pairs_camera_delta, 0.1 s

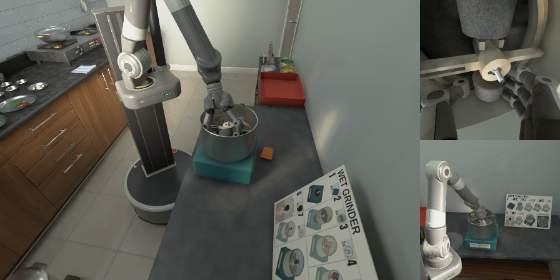R 60 -15 814, 23 95 21, 91 -13 -40, 62, tips 0 -44 176, 30 39 178, 0 41 178, -30 39 178. Base. Camera 727, -3 -75 -66

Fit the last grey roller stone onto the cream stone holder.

position x=+0 y=+9 z=+10 rotation rx=-0.1 ry=+0.0 rz=-0.1 grip=-15 thumb thumb_x=+0 thumb_y=+29 thumb_z=-7 index index_x=+0 index_y=-15 index_z=-3 middle middle_x=+0 middle_y=-16 middle_z=-3 ring ring_x=+0 ring_y=-15 ring_z=-3 | base forward=+0 left=+0 turn_left=+0.0
